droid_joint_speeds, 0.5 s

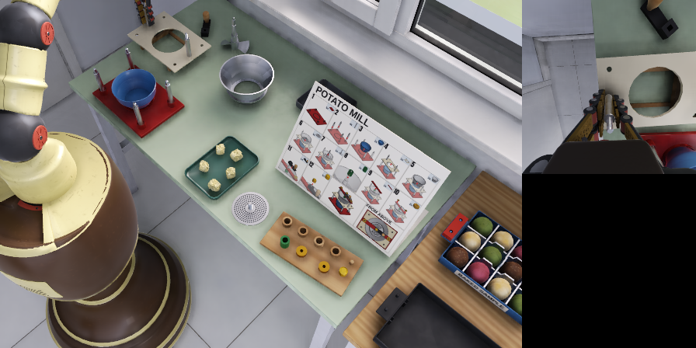R joints -7 50 14 64 1 51 32, 775 102 78, 0 1 -100, -43 -90 -1, 14. Torso joints 180. Base. Camera -400 -725 1254, 50 17 -85, 33 -94 0

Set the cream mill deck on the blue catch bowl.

[-0.01, -0.58, 0.08, 0.48, 0.00, 0.02, 0.01, 0.94, 0.000, 0.000, 0.000, 0.000]
